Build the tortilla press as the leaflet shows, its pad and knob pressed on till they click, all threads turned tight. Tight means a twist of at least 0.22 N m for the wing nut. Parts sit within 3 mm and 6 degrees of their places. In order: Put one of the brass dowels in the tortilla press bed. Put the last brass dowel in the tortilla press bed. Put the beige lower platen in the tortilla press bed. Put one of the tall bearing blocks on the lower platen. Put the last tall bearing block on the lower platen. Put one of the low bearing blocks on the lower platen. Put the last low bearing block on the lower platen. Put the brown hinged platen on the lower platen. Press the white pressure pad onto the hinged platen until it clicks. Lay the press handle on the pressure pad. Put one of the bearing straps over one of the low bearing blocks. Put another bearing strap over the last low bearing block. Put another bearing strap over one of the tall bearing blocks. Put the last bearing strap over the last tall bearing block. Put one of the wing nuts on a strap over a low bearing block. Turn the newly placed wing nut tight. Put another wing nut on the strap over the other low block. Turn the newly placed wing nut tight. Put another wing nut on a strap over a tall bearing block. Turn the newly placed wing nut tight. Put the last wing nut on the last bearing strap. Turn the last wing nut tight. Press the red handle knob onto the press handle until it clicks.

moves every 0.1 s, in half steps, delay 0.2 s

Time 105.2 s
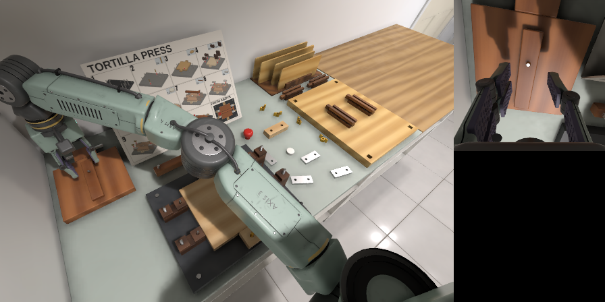C551 R407617339500600499580500560048e493576317

hold
hold
R498512496
R497524495
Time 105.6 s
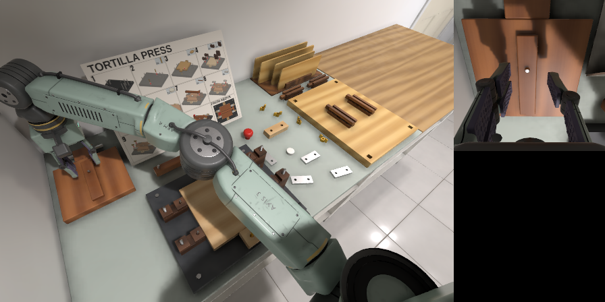C551 R407618340500600500583500555048e493576318

R498532496
R500532497
R501526498
R500518500
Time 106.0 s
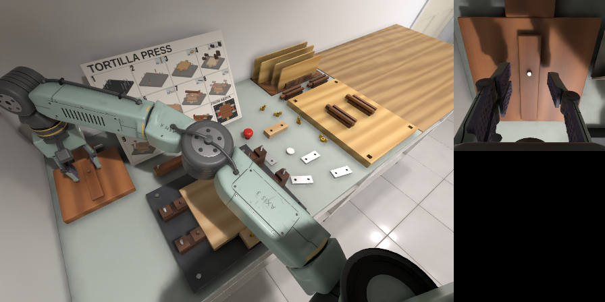C551 R407623339500600500583500555048e494579320

hold
R500502500
R500500500500500500460
R500500500500500500460
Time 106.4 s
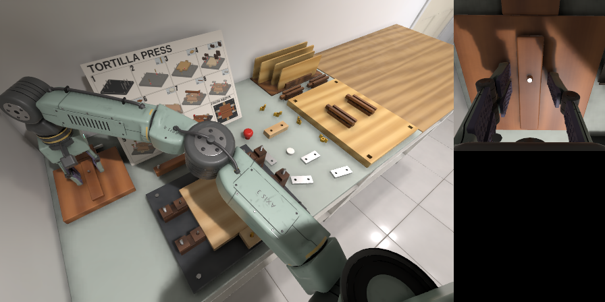C551 R407627339500600500583500555048e494580321

R500500500500500500460
R500500500500500500460
R500500500500500500462
hold
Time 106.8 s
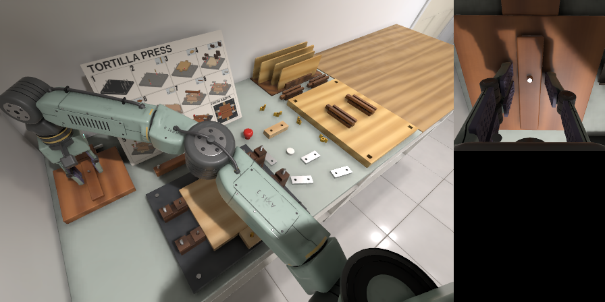C551 R407627339500600500583500555034e494580321

hold
hold
hold
hold
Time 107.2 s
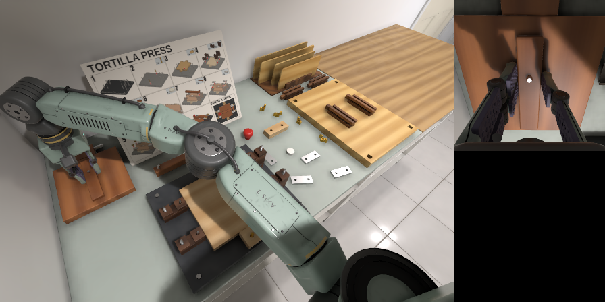C551 R407627339500600500583500555030e494580321

R500482500
R500462500500498500500
R503434500500490500500
R508410496500480500500e493458471
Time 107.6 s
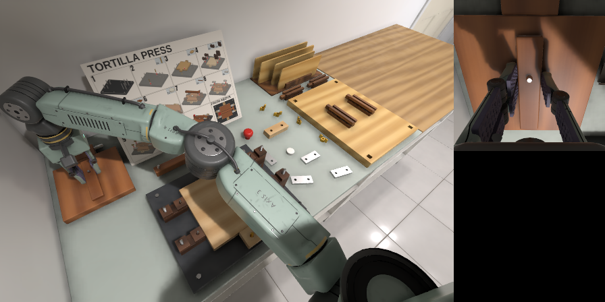C551 R407625339500600500583500556030e493579320

R518394494500472500500e501448473
R532388492502466501500e514446486
R554402487500460500500e549448516
R578428483500456500500e582456548
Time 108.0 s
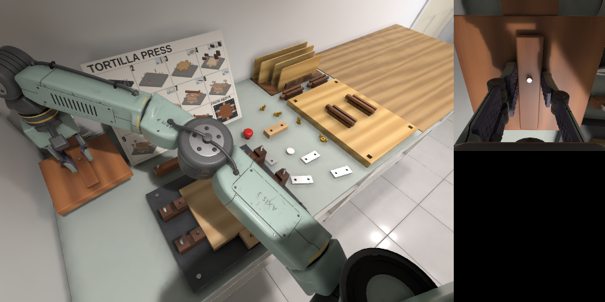C551 R410605338500600500572500569030e494569315

R597460478498452499500e609468565
R614486474498448499500e624480569
R619498470498448499500e623490561
R616498470497448497500e613498548
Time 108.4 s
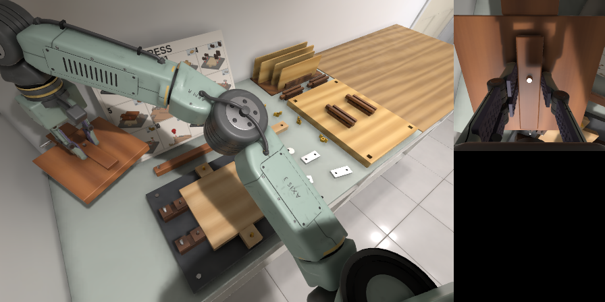C551 R427593334499600501544500590030e516561328

R615498472497446497500e606504537
R618500472497446497500e606510531
R619498470498448499500e602518526
R616496470498450499500e596522521
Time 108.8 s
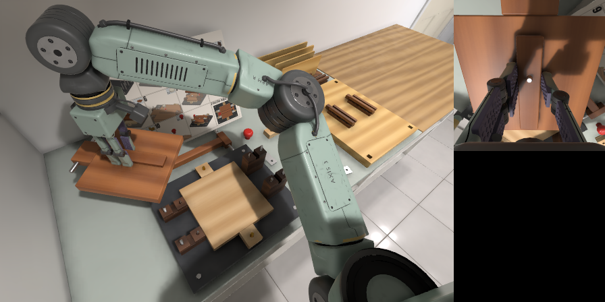C551 R453593328499600500505500600030e541561337

R616498470498452496500e593528516
R615500472500456497500e592526507
R607502473498462499500e599506492
R600504475498468499500e597502485
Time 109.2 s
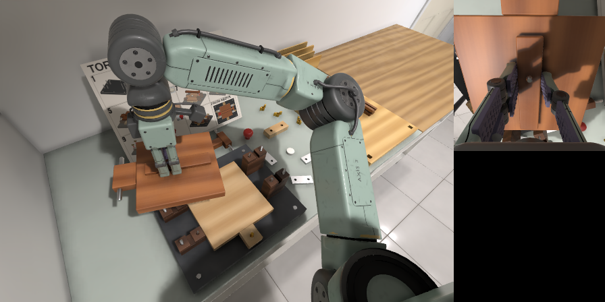C551 R478593322500600500468499595030e562567341

R579514479498476499500e583498480
R561526485498482499500e569502481
R535526492498490499500e539510493
R514524496498496499500e516516503
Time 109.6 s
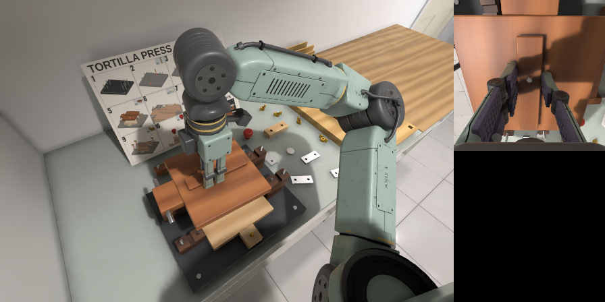C551 R499596317500600500447499584030e581567337

R504516498498498499500e503510503
hold
hold
hold
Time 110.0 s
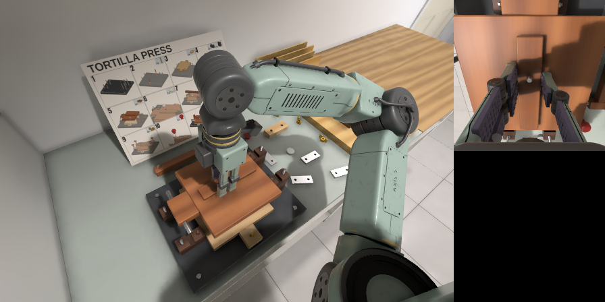C551 R501600317500600500444501583030e583569337

hold
R498496499
R497498497
R497502497
R498504499
R500508500
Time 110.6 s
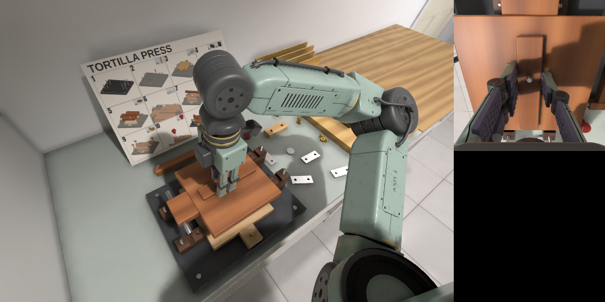C551 R500600316500600500445501583030e583569337

R500512500
R500520500
R500526500
R501530498
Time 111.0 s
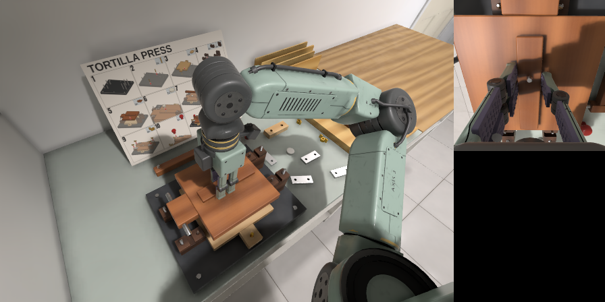C551 R500603316500600500445500583030e583571338

R501530498
R500524500
R500518500e504504501
R500512500e504498498
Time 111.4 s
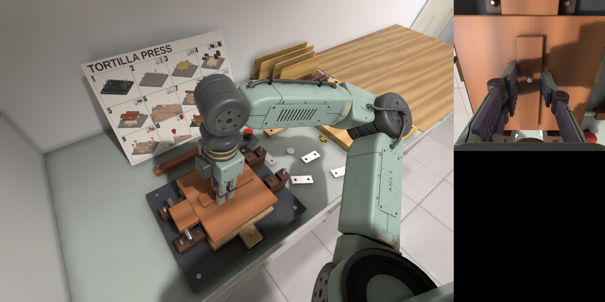C551 R500610316500600499445501583030e584575339

R500508500
R500508500
R501510498
R501510498
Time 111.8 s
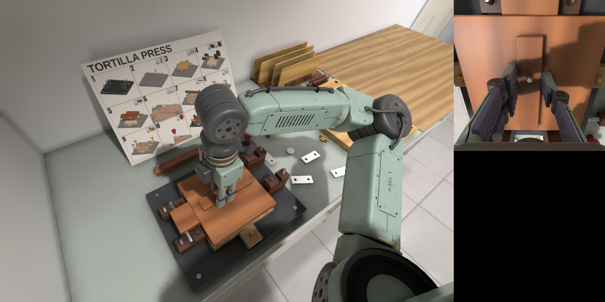C551 R500614316500600500445501583030e584576339

R500508500
hold
R500498500
hold
